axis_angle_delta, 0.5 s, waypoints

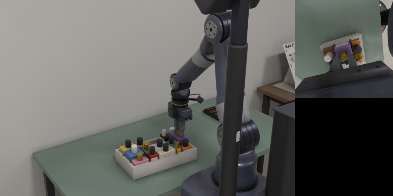R 386 -2 106, 0 1 -100, -100 7 0, 23. Base. Camera -799 908 899, 77 -49 -39, -55 -84 -2

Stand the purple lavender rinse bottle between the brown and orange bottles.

position: 0.0 0.0 -1.2; gripper: 0.0
base: 0.0 0.0 0.0
